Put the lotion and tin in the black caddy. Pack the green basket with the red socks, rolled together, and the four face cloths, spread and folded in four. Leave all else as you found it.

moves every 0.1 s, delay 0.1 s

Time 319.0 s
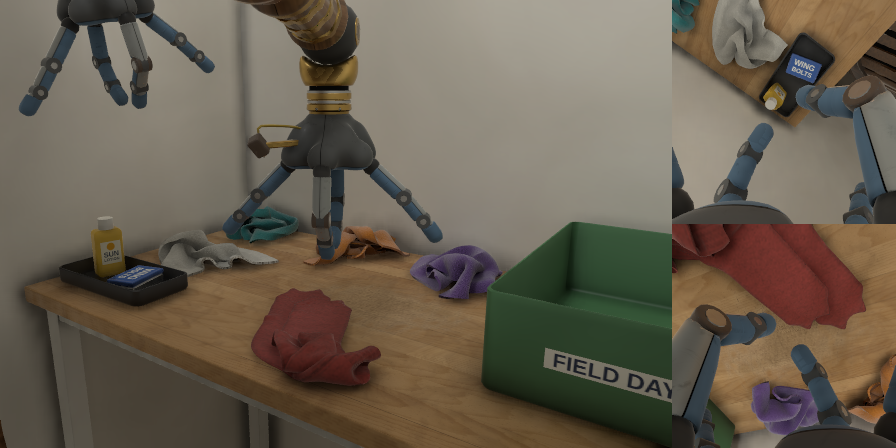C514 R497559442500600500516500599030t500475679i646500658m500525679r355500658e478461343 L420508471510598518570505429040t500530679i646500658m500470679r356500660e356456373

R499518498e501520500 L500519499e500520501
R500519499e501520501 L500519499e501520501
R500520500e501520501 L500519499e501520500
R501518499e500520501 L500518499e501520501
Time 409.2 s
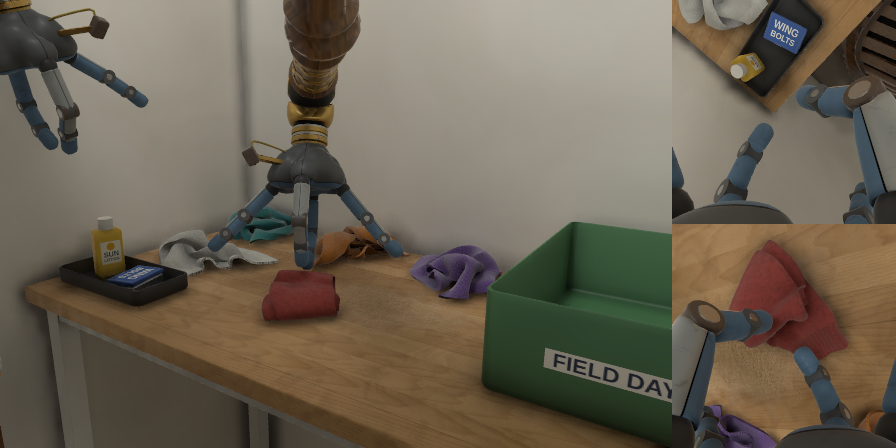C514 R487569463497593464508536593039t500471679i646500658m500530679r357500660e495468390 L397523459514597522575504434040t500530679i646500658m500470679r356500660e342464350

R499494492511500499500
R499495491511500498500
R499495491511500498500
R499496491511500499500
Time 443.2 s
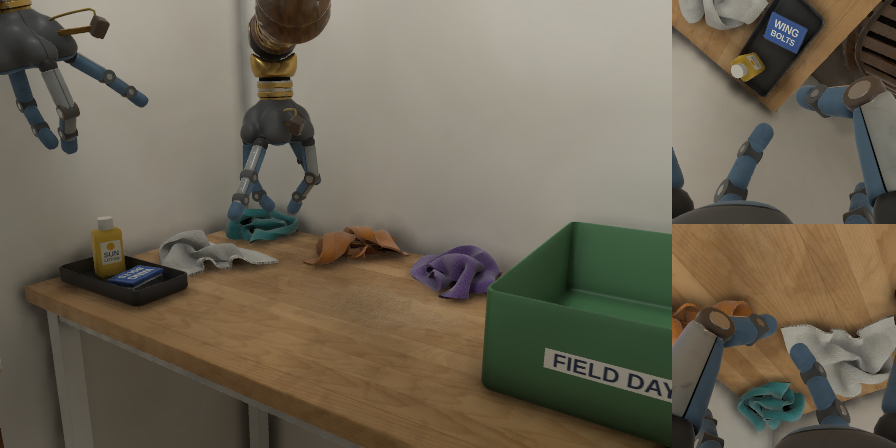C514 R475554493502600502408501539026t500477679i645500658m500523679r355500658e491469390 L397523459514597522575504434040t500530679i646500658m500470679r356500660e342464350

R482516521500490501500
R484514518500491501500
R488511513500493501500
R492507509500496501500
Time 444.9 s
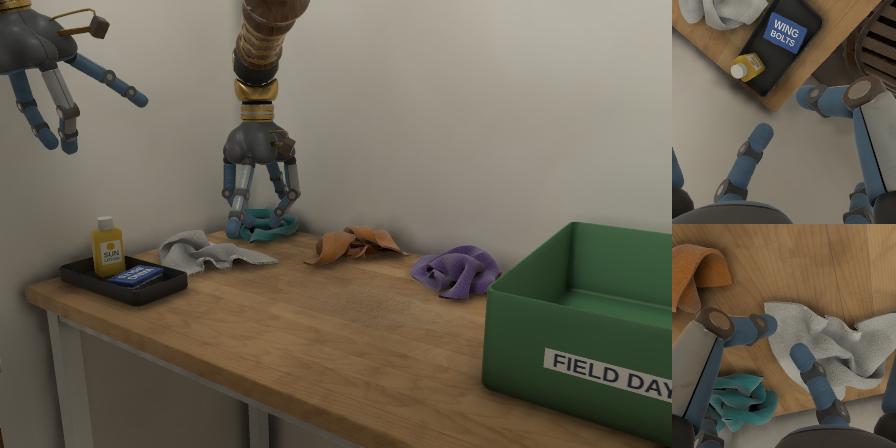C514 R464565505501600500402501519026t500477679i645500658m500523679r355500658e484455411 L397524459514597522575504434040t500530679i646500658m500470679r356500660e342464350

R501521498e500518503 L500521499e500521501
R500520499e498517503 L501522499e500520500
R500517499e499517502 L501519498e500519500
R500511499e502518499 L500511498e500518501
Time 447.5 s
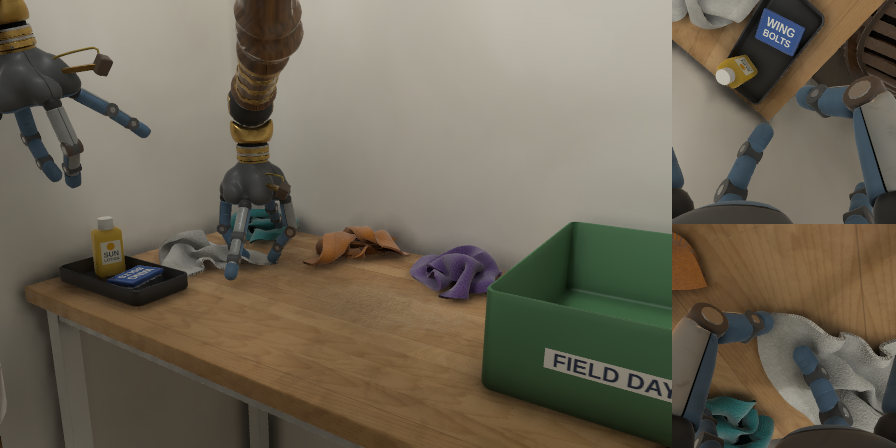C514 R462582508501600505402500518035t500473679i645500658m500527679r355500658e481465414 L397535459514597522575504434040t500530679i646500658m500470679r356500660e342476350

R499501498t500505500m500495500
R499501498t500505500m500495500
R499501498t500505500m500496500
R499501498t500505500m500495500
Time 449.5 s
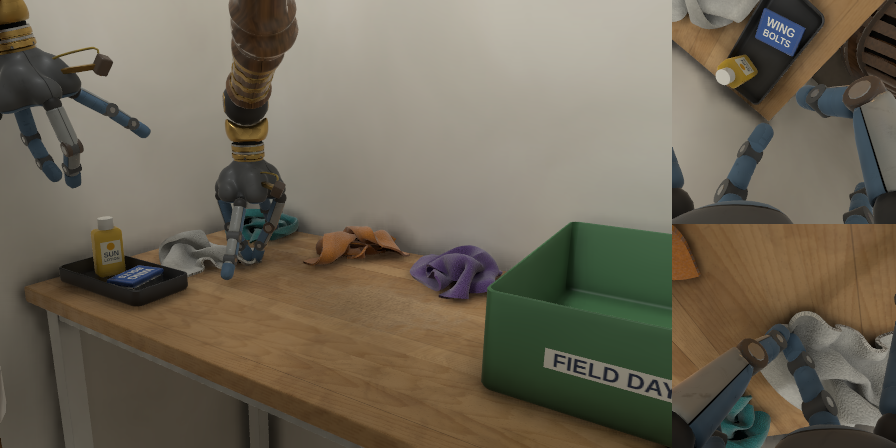C514 R459582509501600505402500518000t500494682i639500664m501508681r361500664e479464415 L397536459514597522575504434040t500530679i646500658m500470679r356500660e342476350

R501502496i495500504r505500504
R502500495i492500505r508500505
R503498494499501500500
R504495494498502500500
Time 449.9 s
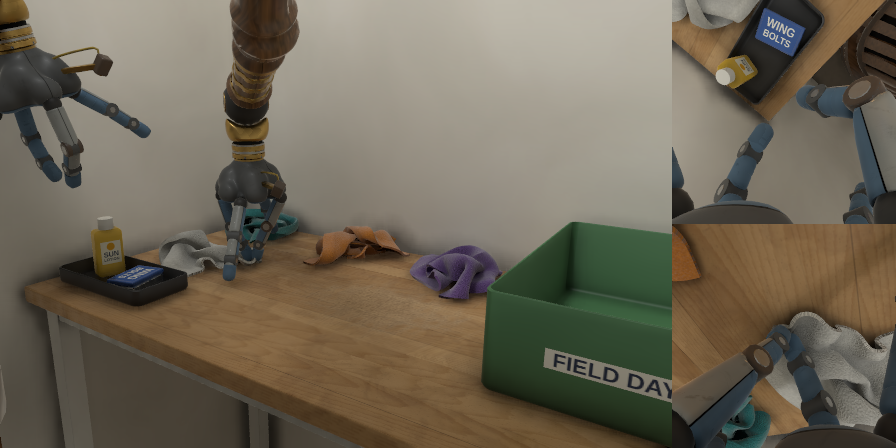C514 R460582509500600505402500518000t500496681i632500669m501508682r368500669e480465414 L397536459514597522575504434040t500530679i646500658m500470679r356500660e342476350

R505492494498502500500i495500502r505500502
R506490493498502500500i495500502r505500502
R505490494i495500503r505500503
R504490495499501501500i494500503r506500503
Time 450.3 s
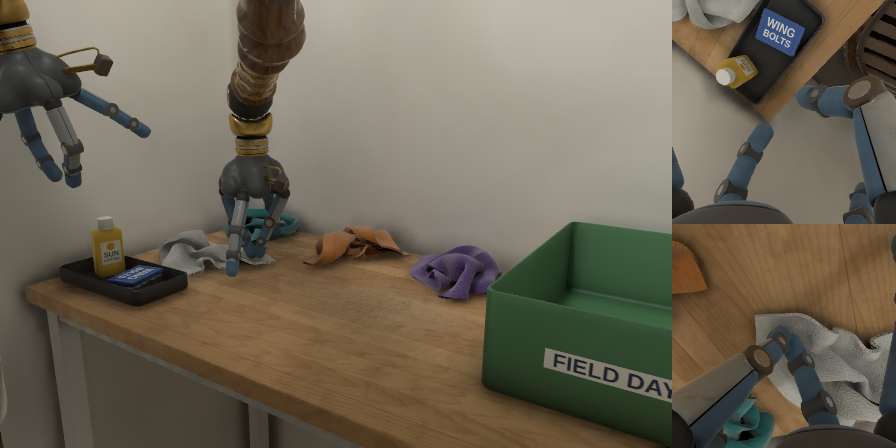C514 R462579506501600502402500521000t500496681i622500674m501508682r378500674e483467411 L397536459514597522575504434040t500530679i646500658m500470679r356500660e342476350

R504492495498502501500t500502499i496500502m499496498r504500502
R502494497t500498498i510500494m499497497r490500494
R501496499i519500489r481500489
R501498498i520500487r480500487
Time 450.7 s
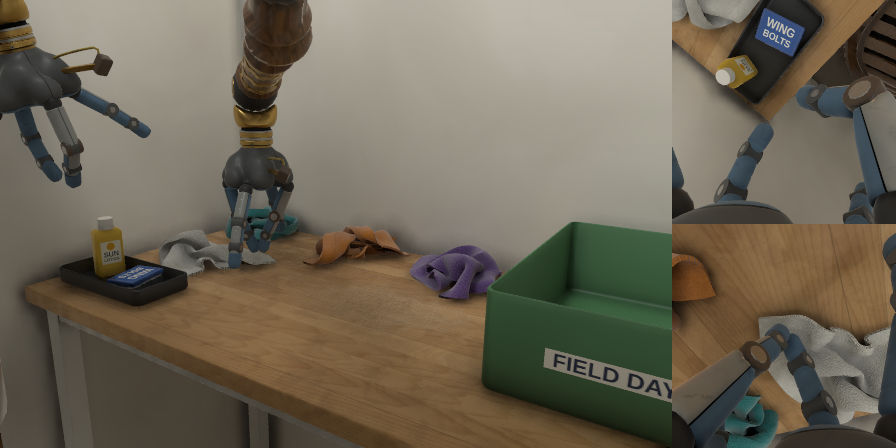C514 R463576505500600500403499523000t500494682i618500676m501509682r382500676e485469409 L397535459514597522575504434040t500530679i646500658m500470679r356500660e342476350

Ri515500489r485500489
Rt500507496i504500497m499492495r496500497
Rt500505497i498500502m499494496r502500502
Rt500504498i498500501m500496497r502500501
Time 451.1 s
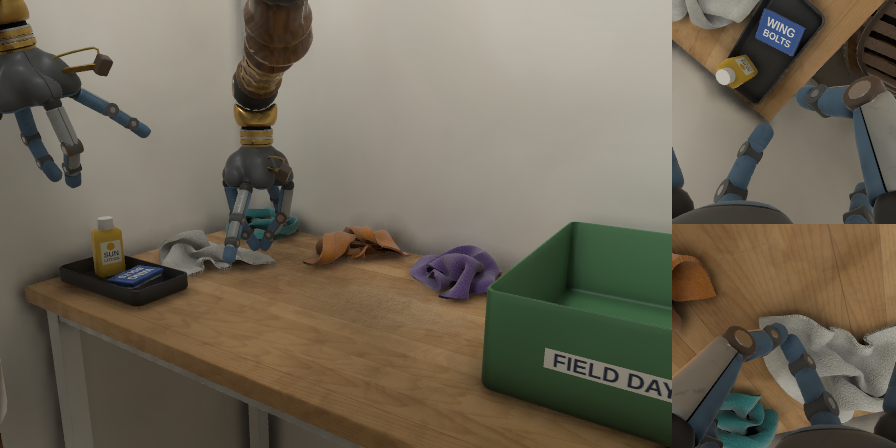C514 R463575505500600500403500523000t500492680i640500662m500508680r360500662e485469409 L397535459514597522575504434040t500530679i646500658m500470679r356500660e342476350

Rt500503498i501500499r499500499
hold
hold
R500499499500499500500i501500500r499500500
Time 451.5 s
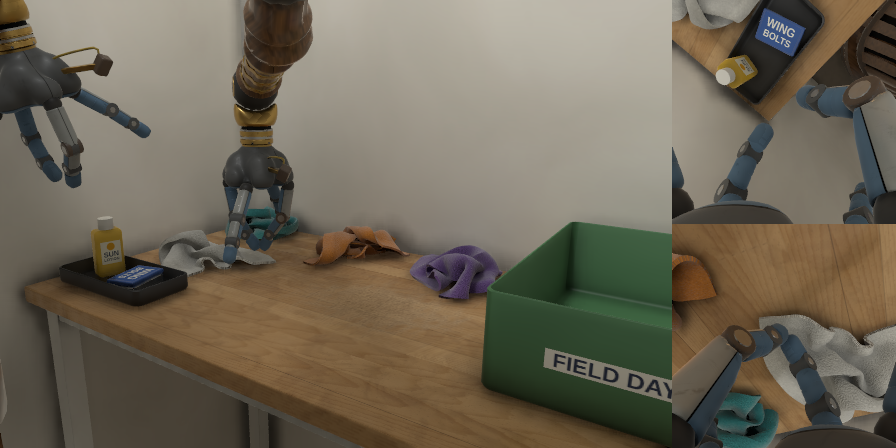C514 R463575505500600500403500523000t500492680i639500663m501508680r361500663e485469409 L397535459514597522575504434040t500530679i646500658m500470679r356500660e342476350

R500499499500497500500t500497499i501500499m499501498r499500499
R500499498500495500500t500486500i503500497m499514501r497500497
R500499498500494500500t500481501i505500495m499521500r495500495
R499499498500492500500t500483500
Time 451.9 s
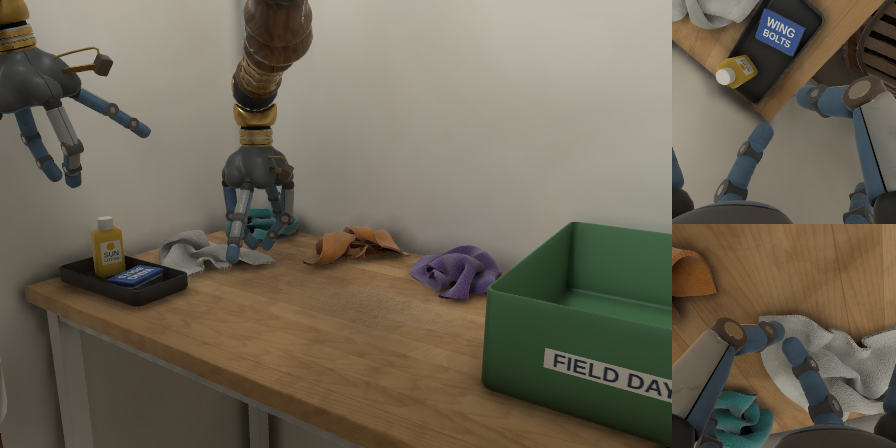C514 R463575505500600500401500517011t500484679i642500661m500514679r358500661e485469409 L397536459514597522575504434040t500530679i646500658m500470679r356500660e342476350

R499499499500492500500m500511500
R499499498500492500500
R499499498500492500500i501500500r499500500
R500500498500492500500t500501500m501500500
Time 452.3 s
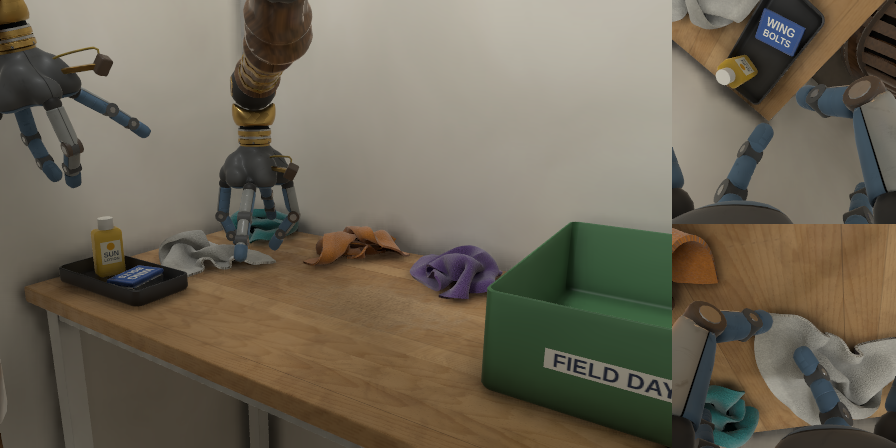C514 R462575505500600500400500505038t500471679i646500657m500529679r354500657e485468410 L397536459514597522575504434040t500530679i646500658m500470679r356500660e342476350

R500499498500492500500t500501500
R499499498500492500500m500499500
R499499498500492500500
R499499498501491500500
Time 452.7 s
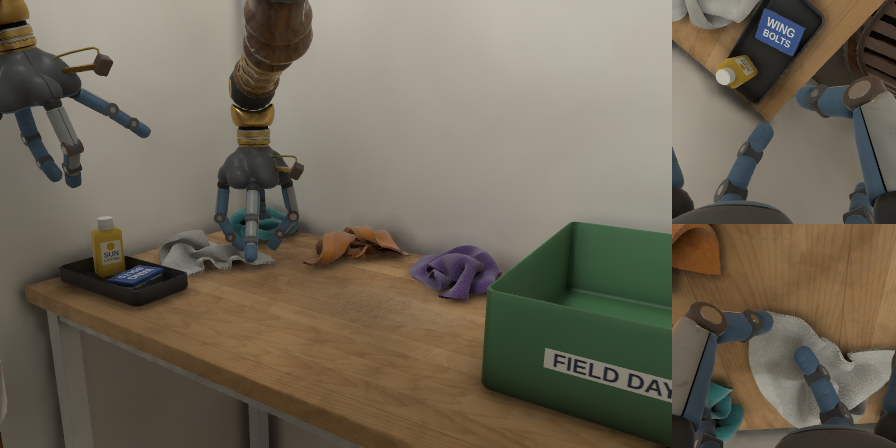C514 R462575505500600499400500492037t500472679i646500657m500529679r354500657e485468410 L397535459514597522575504434040t500530679i646500658m500470679r356500660e342476350

R499499498501491501500
R499500498500492501500
R499499499500492500500
R499499499500492500500
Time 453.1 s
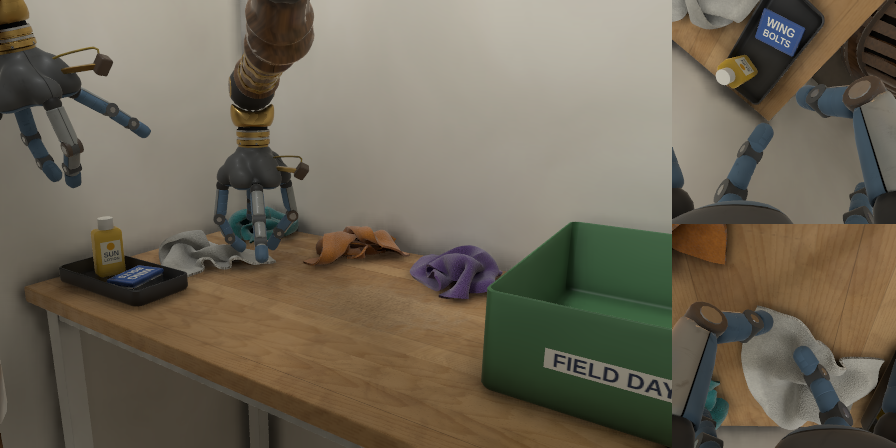C514 R462576504499600500402499478037t500472679i646500657m500528679r354500657e486469410 L397535459514597522575504434040t500530679i646500658m500470679r356500660e342476350

R499499498500492500500
R500499498500492500500
R500499498500492500500
R499499498500492500500
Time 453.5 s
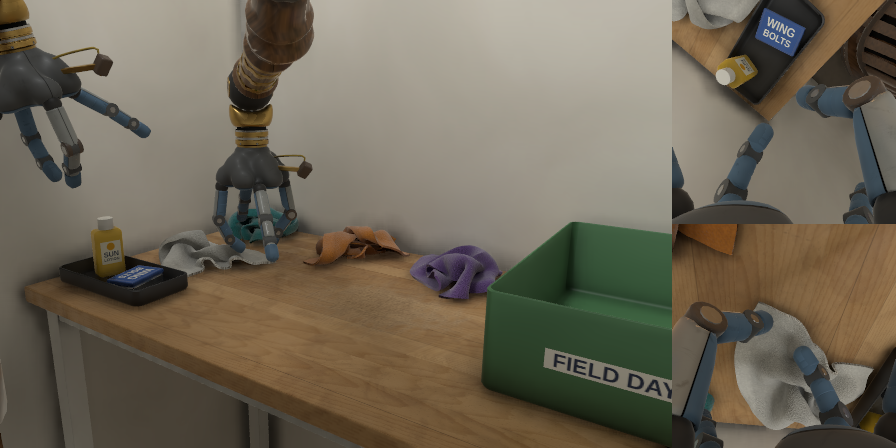C514 R461575504500600500406500466037t500472679i646500657m500528679r354500657e486468410 L397536459514597522575504434040t500530679i646500658m500470679r356500660e342476350

R499499498500492500500
R499499499501492500500
R499499499501492500500
R499499498500492500500
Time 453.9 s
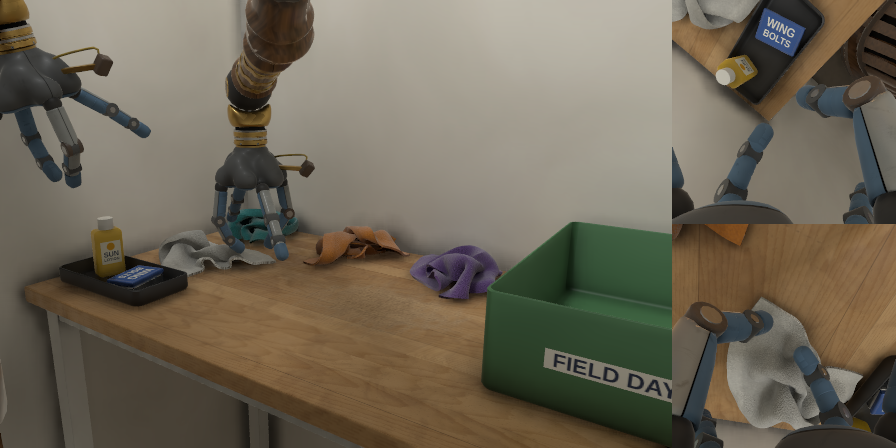C514 R461576504500600500411500454037t500472679i646500657m500528679r354500657e486468410 L397536459514597522575504434040t500530679i646500658m500470679r356500660e342476350

R500500498500492500500
R500504498500493500500
R500507498500495500500
R500509499
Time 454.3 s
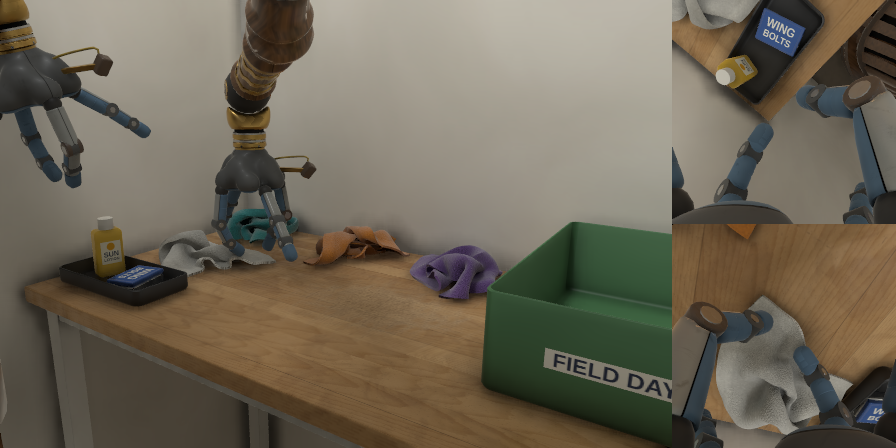C514 R460577504500600500417500444037t500472679i646500657m500528679r354500657e486468410 L397535459514597522575504434040t500530679i646500658m500470679r356500660e342476350

R500511499
R500510499
R500507498
hold
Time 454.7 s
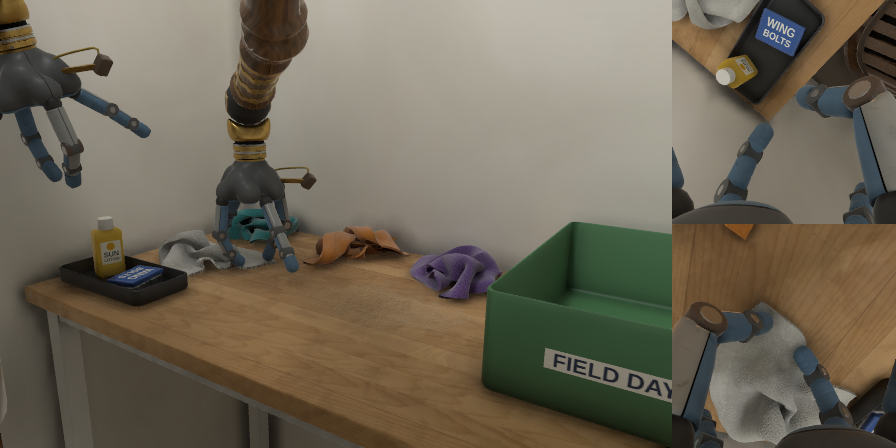C514 R460582504500600499418500443037t500472679i646500657m500528679r354500657e483465413 L397536459514597522575504434040t500530679i646500658m500470679r356500660e342476350

Rm500501500
hold
hold
R500501498500499500500t500505500m500495500
hold
